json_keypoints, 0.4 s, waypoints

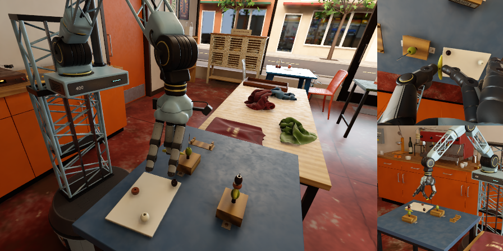R 785 -104 133, 1 1 -100, 35 -94 0, 7, tips 0 -17 176, 30 114 166, 0 13 178, -30 114 166. Camera 1098 -504 472, -49 74 -46, 82 57 6
{"arm": {"points": [784.9, -105.0, 253.1, 780.7, -91.5, 133.2, 790.3, -117.0, 133.1], "thumb": [0.0, -17.1, 176.3], "index": [30.3, 114.1, 165.9], "middle": [0.0, 13.5, 178.1], "ring": [-30.3, 114.1, 166.0]}}

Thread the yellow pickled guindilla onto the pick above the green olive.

{"arm": {"points": [783.2, -77.5, 269.9, 776.3, -69.1, 150.0, 790.5, -83.2, 149.9], "thumb": [0.0, -12.8, 174.2], "index": [30.3, 112.9, 167.1], "middle": [0.0, 6.8, 175.4], "ring": [-30.3, 114.3, 165.9]}}
